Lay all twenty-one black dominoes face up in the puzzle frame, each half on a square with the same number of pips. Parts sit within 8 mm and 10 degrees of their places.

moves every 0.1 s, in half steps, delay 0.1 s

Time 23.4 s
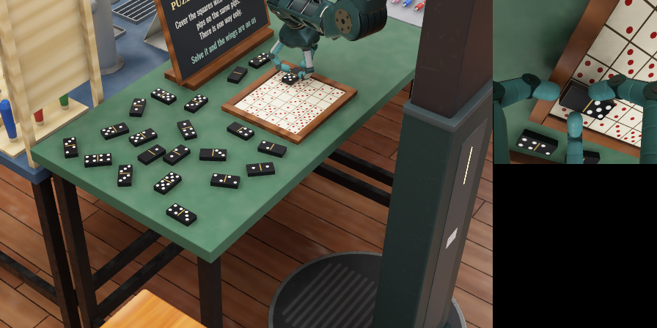C540 R531784687499600498438498421039t500471636i523513636m476514636e557706623

hold
R500496500
R500488500
R495476493500492498500
R486464481498476498500
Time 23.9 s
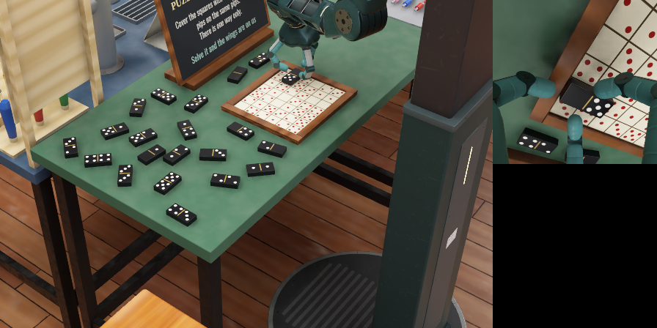C540 R531782687499600498439498421046t500468637i527516636m473515637e558706622

R467462455498454496500
R441466424498434496500
R424478402496420496500
R418490395492416497500
R418498395490416497500
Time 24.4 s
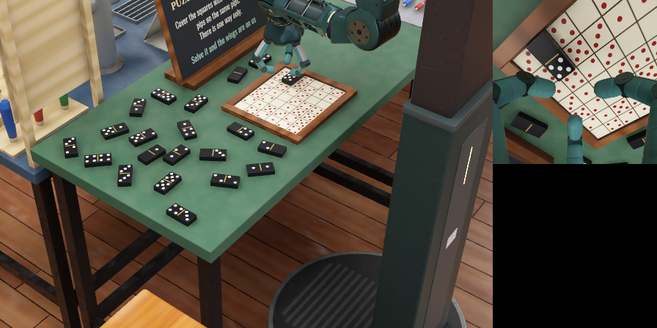C540 R518774669504600496488497401046t500468637i527516636m473516637e565707613

R418500397488416499500
R418502397486416502500
R418502397484416502500
R427500408486426502500
R446500430488444501500
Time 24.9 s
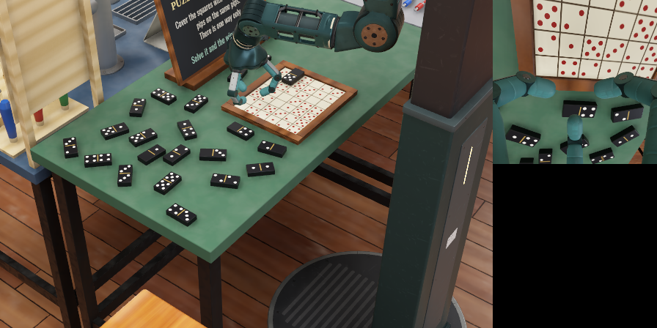C540 R497774641511599492561487421046t500468637i527516636m473516637e564707614

R467502457490466503500
R484500484494486503500
R498500496
hold
hold
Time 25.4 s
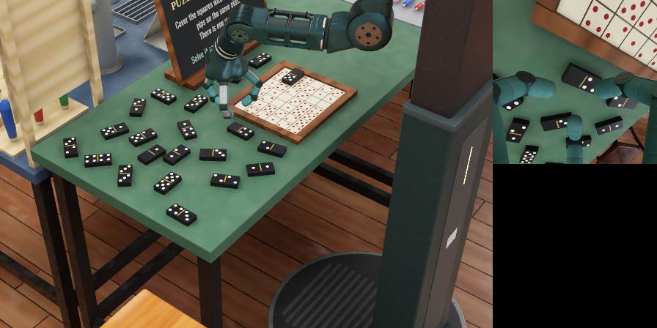C540 R491774633512599490576484437046t500468637i527516636m473516637e562707615

R504524498
R506548495
R507556493
R505548493
R504532498
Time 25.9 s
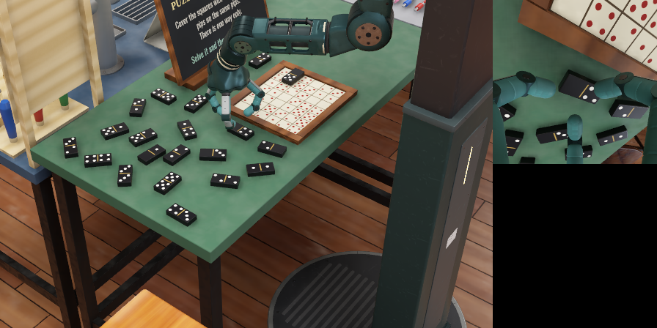C540 R493783632512599490576484437046t500468637i527516636m473516637e562707615

R502516500
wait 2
R500500500
hold
Rt500502500i498499500m503498500
Rt500507500i493496500m507496500
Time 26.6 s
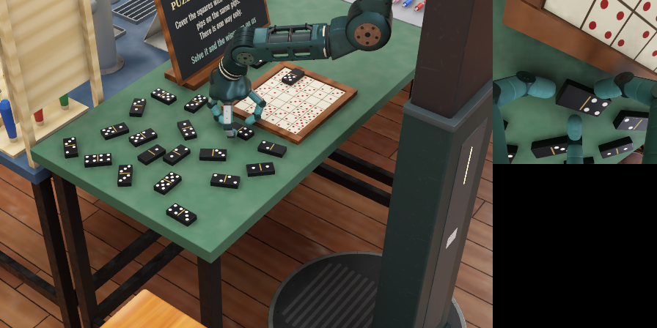C540 R493787632512599490576484437046t500468637i527516636m473516637e561707615

Rt500510500i490494500m511494500
Rt500512500i490494500m511494500
Rt500507500i496498500m501499499
Rt500498498i497498497m504498496
R500500500t500496498
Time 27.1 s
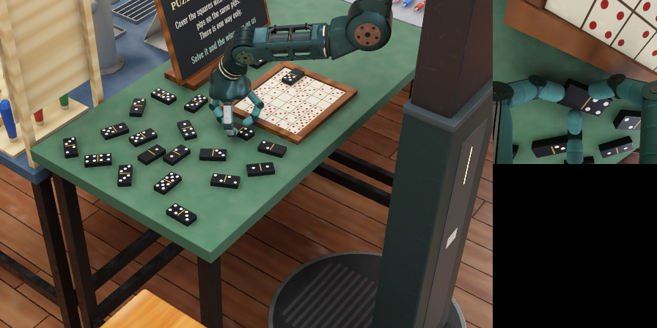C540 R493787632512599490576484437030t500480638i522513639m479512639e561707615

R500490500m504498497
R502480498
R506470495
R513462490500506500500
R528456477504530498500
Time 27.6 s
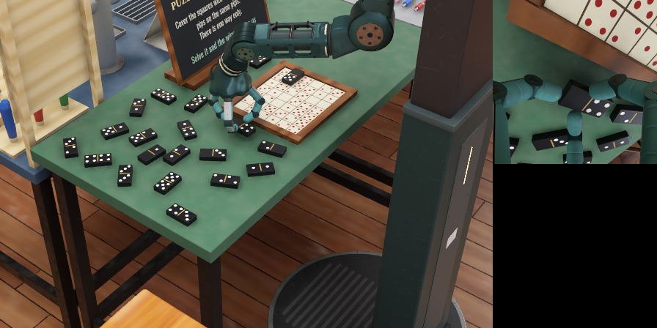C540 R494782631512599490575484436034t500475636i523513637m479512637e565707614

R546454461510558497500
R564470446512578499500
R574490441514584498500
R563504453512572499500
R543510467508552499500
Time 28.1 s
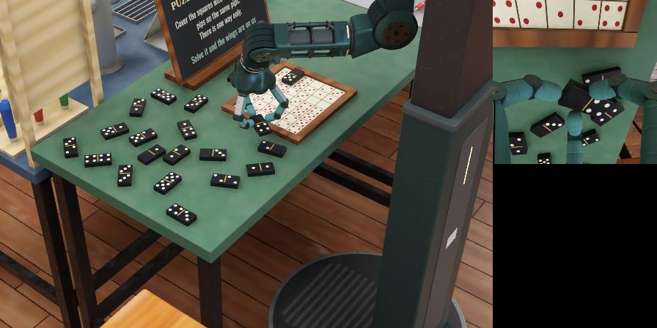C540 R509774620507600494527492404034t500475636i523513637m479512637e574706617

R520510484502528500500
hold
hold
hold
hold
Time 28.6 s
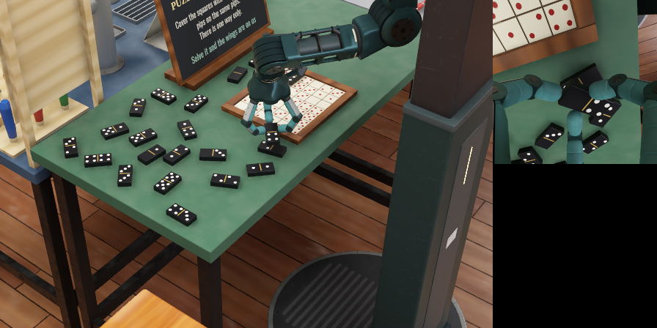C540 R513776617506600495509494401034t500475636i523513637m479512637e574706617

hold
B501500499
B502500499
B503500500
B505500500
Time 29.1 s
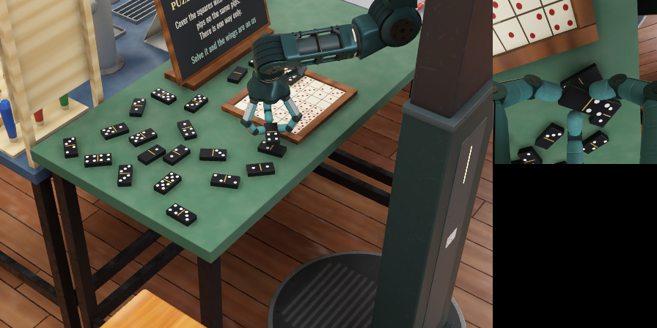C540 R512776617506600495509494401034t500475636i523513637m479512637e574706618

B506500500
B507500500
B508500500
B509500500
B509500500
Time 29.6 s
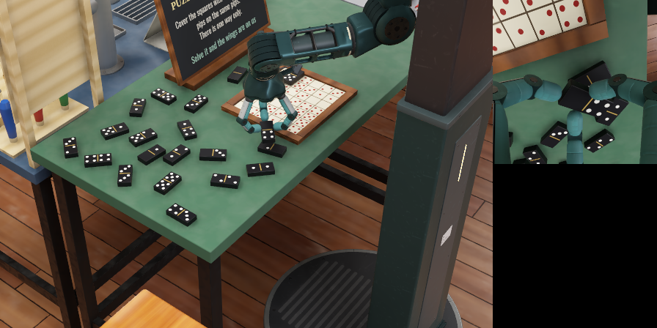C540 R509776620506600495509494401034t500475636i523513637m479512637e571706620

B510500500
B510500500
B511500500
B511500500
B511500500
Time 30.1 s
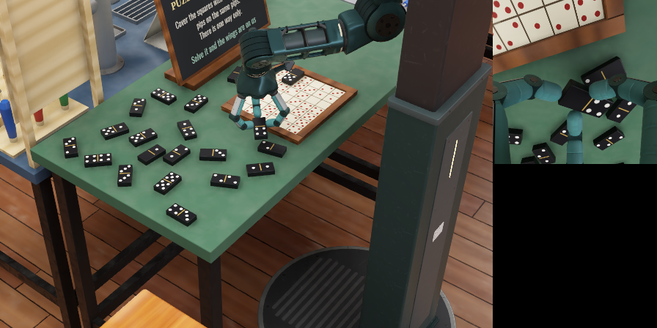C540 R505776623506600495509494401034t500475636i523513637m479512637e566706624

B510500500
B510500500
B509500500
B508500499
B508500499
